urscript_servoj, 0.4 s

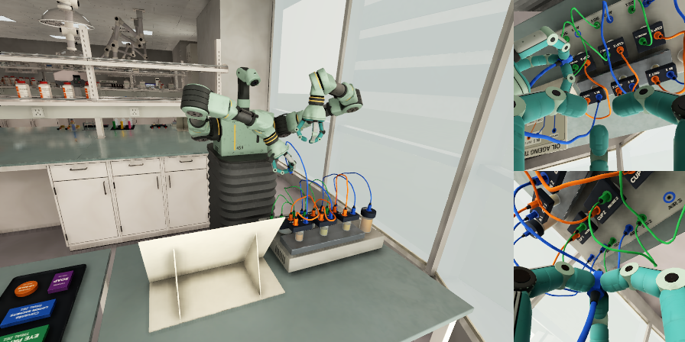R joints 117 16 -105 129 -114 52 97, 369 93 310, 19 52 -84, -96 -10 -28, 8, tips 0 -14 131, 9 5 132, -11 6 132. L joints 121 38 -86 109 -101 123 129, 405 151 439, 1 -7 -100, -11 99 -7, 27, tips 0 22 132, 18 -10 131, -18 -11 131. Torso joints 419. Base. Camera 1238 -442 658, -86 38 -33, 39 92 4
servoj([2.0386, 0.2825, -1.8249, 2.2432, -1.9940, 0.9144, 1.6967]) # right
rq_move(241) # right
set_thumb([0.000, -0.014, 0.131]) # right
set_index([0.009, 0.005, 0.132]) # right
set_middle([-0.011, 0.006, 0.132]) # right
servoj([2.1050, 0.6669, -1.5053, 1.9009, -1.7692, 2.1381, 2.2548]) # left
rq_move(207) # left
set_thumb([0.000, 0.022, 0.132]) # left
set_index([0.018, -0.010, 0.131]) # left
set_middle([-0.018, -0.011, 0.131]) # left
set_torso([0.419])
set_base([0.000, 0.000, 0.0000])

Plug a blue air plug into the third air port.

servoj([2.0427, 0.2080, -1.8441, 2.2525, -2.0277, 1.0343, 1.8748]) # right
rq_move(255) # right
set_thumb([0.000, -0.006, 0.127]) # right
set_index([-0.006, -0.002, 0.119]) # right
set_middle([0.006, -0.003, 0.118]) # right
servoj([2.1690, 0.8009, -1.5658, 1.8811, -1.7792, 2.2001, 1.9995]) # left
rq_move(201) # left
set_thumb([0.000, 0.023, 0.132]) # left
set_index([0.020, -0.011, 0.132]) # left
set_middle([-0.019, -0.011, 0.132]) # left
set_base([0.000, 0.000, -0.0003])
